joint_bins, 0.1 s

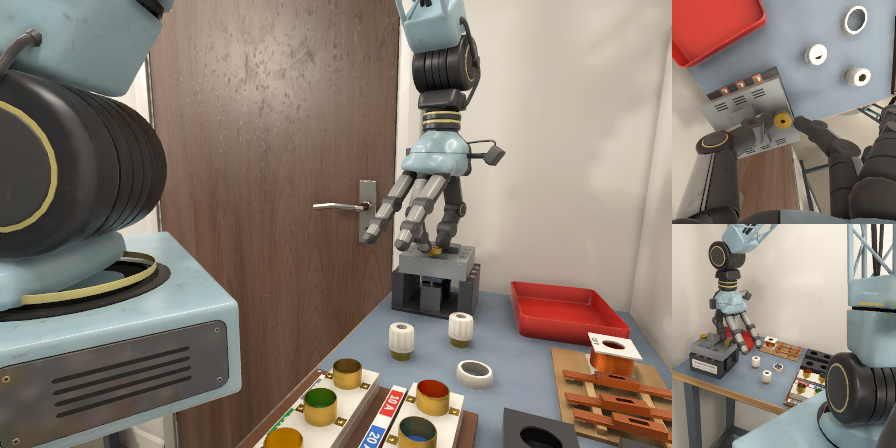R joints 31 19 40 124 -17 45 -168, 557 31 136, -3 -1 -100, -99 -15 3, 26, tips 0 -27 176, 30 123 158, 0 23 178, -30 124 158. Torso joints 479. Camera 88 -397 264, 53 83 -17, 84 -54 0

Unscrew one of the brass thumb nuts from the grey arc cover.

127 128 127 128 129 128 133 46 128 128 128 128 128 128 128 128 128 128 128 128 128
